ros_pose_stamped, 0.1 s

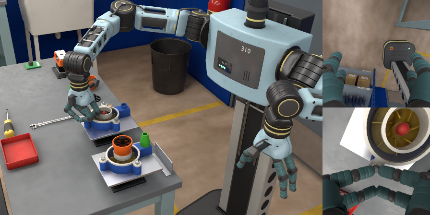R 547 -278 943, -1 0 -100, -35 94 0, 3, tips 19 -9 108, 19 10 108, -19 6 108, -19 -6 108. L 372 333 1045, 0 0 -100, 0 -100 0, 112, tips 19 66 131, 19 -66 131, -19 -66 131, -19 66 131. Base. Camera 1029 686 1682, -55 -64 -54, -77 64 3
right_pose: {position: {x: 0.5465, y: -0.2777, z: 0.9428}, orientation: {x: 0.179, y: -0.984, z: -0.001, w: 0.003}}
right_gripper: {position: 0.0034}
right_thumb: {thumb_x: 0.0186, thumb_y: -0.0094, thumb_z: 0.1079}
right_index: {index_x: 0.0186, index_y: 0.0103, index_z: 0.1080}
right_middle: {middle_x: -0.0186, middle_y: 0.0064, middle_z: 0.1077}
right_ring: {ring_x: -0.0186, ring_y: -0.0061, ring_z: 0.1079}
left_pose: {position: {x: 0.3718, y: 0.3333, z: 1.0454}, orientation: {x: 1.000, y: 0.001, z: -0.001, w: 0.001}}
left_gripper: {position: 0.1117}
left_thumb: {thumb_x: 0.0186, thumb_y: 0.0661, thumb_z: 0.1310}
left_index: {index_x: 0.0186, index_y: -0.0661, index_z: 0.1310}
left_middle: {middle_x: -0.0186, middle_y: -0.0661, middle_z: 0.1310}
left_ring: {ring_x: -0.0186, ring_y: 0.0661, ring_z: 0.1310}
base: {forward: 0.0000, left: 0.0000, turn_left: 0.000}

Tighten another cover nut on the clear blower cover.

right_pose: {position: {x: 0.5473, y: -0.2885, z: 0.9413}, orientation: {x: -0.138, y: -0.990, z: -0.001, w: 0.003}}
right_gripper: {position: 0.0000}
right_thumb: {thumb_x: 0.0185, thumb_y: -0.0054, thumb_z: 0.1059}
right_index: {index_x: 0.0186, index_y: 0.0043, index_z: 0.1050}
right_middle: {middle_x: -0.0186, middle_y: 0.0025, middle_z: 0.1048}
right_ring: {ring_x: -0.0186, ring_y: -0.0011, ring_z: 0.1049}
left_pose: {position: {x: 0.3719, y: 0.3334, z: 1.0455}, orientation: {x: 1.000, y: 0.001, z: -0.002, w: 0.001}}
base: {forward: 0.0001, left: 0.0000, turn_left: 0.000}
